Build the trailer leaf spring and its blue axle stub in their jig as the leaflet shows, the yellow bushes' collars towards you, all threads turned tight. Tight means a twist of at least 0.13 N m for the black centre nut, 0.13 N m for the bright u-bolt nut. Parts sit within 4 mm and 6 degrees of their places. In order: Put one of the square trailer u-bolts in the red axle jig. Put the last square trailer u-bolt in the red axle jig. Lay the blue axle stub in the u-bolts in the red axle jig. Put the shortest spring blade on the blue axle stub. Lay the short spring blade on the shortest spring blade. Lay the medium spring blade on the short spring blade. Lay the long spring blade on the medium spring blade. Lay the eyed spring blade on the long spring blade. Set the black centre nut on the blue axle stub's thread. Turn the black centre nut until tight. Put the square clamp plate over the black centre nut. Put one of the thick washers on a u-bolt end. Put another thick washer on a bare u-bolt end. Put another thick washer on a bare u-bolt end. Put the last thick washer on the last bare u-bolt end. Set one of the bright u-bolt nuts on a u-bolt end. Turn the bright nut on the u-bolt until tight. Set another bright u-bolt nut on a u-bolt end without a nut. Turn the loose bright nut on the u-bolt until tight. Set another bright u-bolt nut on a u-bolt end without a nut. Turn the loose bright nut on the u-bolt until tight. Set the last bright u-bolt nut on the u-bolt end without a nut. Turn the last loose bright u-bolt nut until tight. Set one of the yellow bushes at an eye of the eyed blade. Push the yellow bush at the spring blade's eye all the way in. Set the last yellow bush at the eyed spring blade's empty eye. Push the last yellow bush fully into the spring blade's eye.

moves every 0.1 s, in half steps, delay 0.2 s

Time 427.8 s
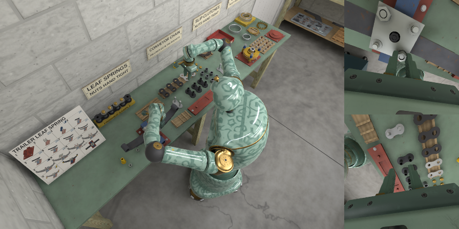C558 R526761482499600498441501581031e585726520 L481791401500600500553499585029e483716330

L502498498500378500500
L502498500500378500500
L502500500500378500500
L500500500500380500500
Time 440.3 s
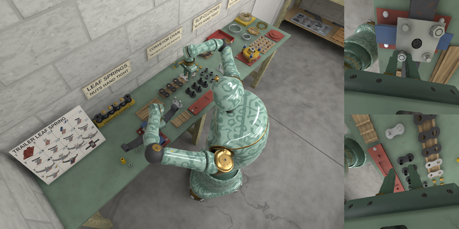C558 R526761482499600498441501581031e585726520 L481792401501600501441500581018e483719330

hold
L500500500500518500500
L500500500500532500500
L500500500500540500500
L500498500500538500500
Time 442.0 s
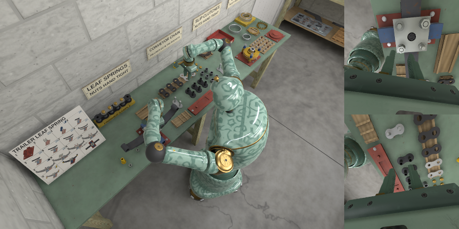C558 R526761482499600498441501581031e585726520 L481776401499600500445500584030e486708328

L483428477496434501500
L472444465496434501500
L462458455496434503500
L451474441496434503500
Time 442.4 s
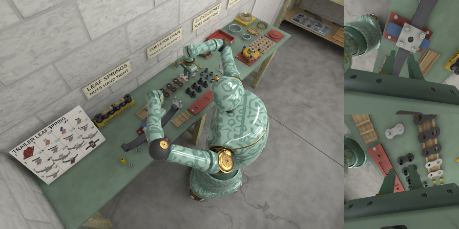C558 R526761482499600498441501581031e585726520 L478759398498600497412500548030e490700326

L443488432496434501500
L438496427496434499500
L437498425494434499500
L437500423494434499500
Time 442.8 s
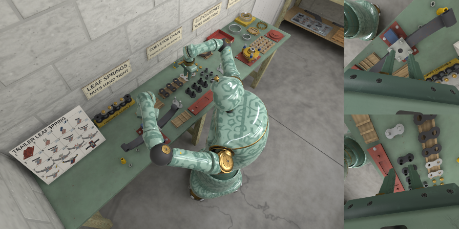C558 R526761482499600498441501581031e585726520 L467755385500600494400500502030e491699318

L437500423496434499500
L437500423496434499500
L438502427496434499500
L441506433495434497500
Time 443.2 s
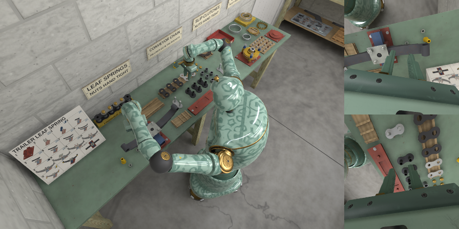C558 R526761482499600498441501581031e585726520 L454755370505600492411501455030e491701312

L448514439495434497500
L456526446495434497500
L462538455497434496500
L468550466497434496500
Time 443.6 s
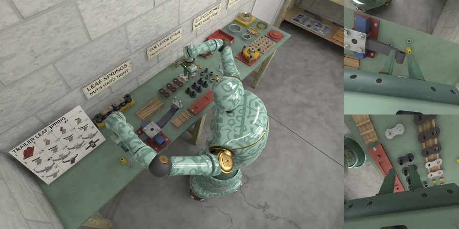C558 R526761482499600498441501581031e585726520 L442757356512599493442501418030e489705310

L476560474499434496500
L485572485499434496500
L492582491499434496500
L498590498501434496500
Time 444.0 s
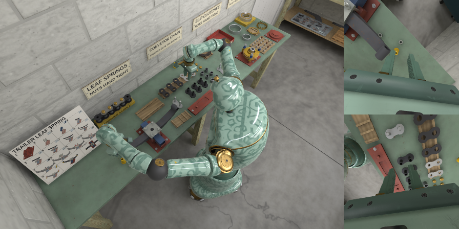C558 R526761482499600498441501581031e585726520 L435768350517598499487501401030e486714308

L500596502501434496500
L501598504502434498500
L499596504502434498500
L499590504504436497500
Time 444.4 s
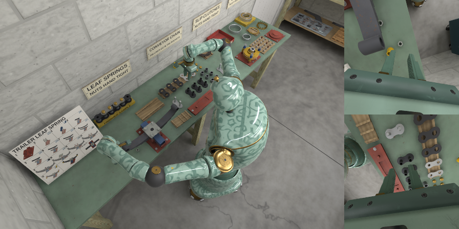C558 R526761482499600498441501581031e585726520 L434787349519598508534501406030e484727303

L499580504504444497500
L500560502502464498500
L500538500502484500500
L500518500
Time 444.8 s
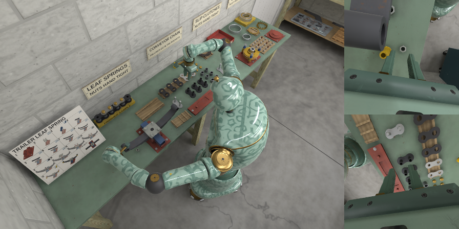C558 R526761482499600498441501581031e585726520 L434806350517597518570501429030e484737300

hold
L502500500500500500500
hold
L502500500
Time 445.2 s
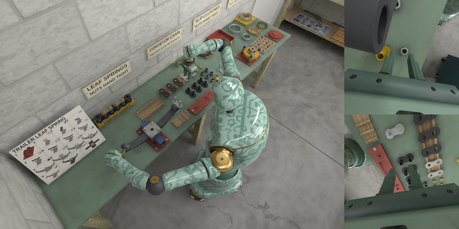C558 R526761482499600498441501581031e585726520 L434809350516597519573502432030e485739300

L508508498500498500500
L514520497498496500500
L514530499
L511532504500498500500
L507528505
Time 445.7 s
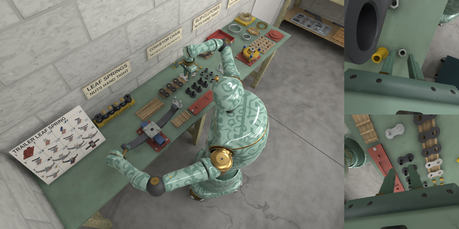C558 R526761482499600498441501581031e585726520 L436813350516597519574501433030e485740299

L505518503
L502508502
L502502500
hold
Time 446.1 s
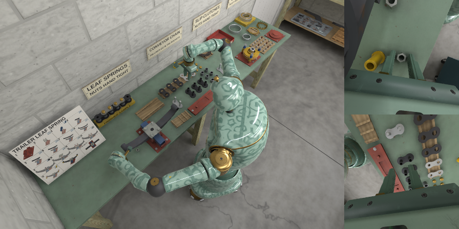C558 R526761482499600498441501581031e585726520 L437818351516597519575501433030e485743299

L500500500500500500471
L500498500
hold
hold
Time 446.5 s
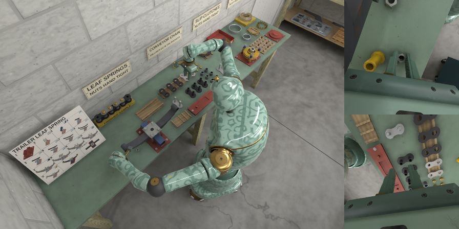C558 R526761482499600498441501581031e585726520 L437818351516597519575501433018e485743299

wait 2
L509488492
L514472487e504478481
L510442490500494500500e509462476
L504414497500486500500e508452480
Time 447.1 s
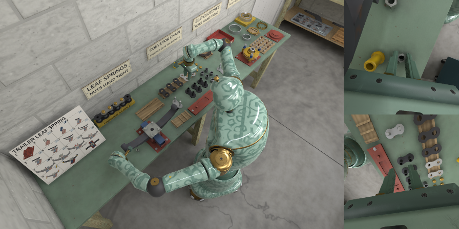C558 R526761482499600498441501581031e585726520 L438816350516597519575501433018e486741297

L502396502500482498500
L500392502500482498500
L500392502500482498500
L503394505500482500500
